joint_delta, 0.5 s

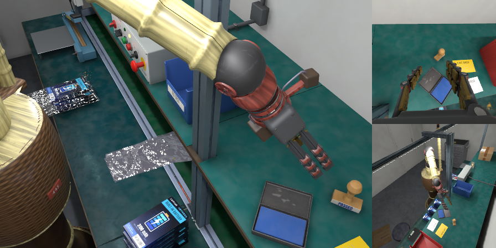R joints 0 16 37 65 30 33 117, 833 71 509, 53 27 -81, 61 -78 15, 70. Torso joints 389. Camera 750 -435 1044, -23 67 -71, 95 32 0

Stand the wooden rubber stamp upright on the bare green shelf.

done
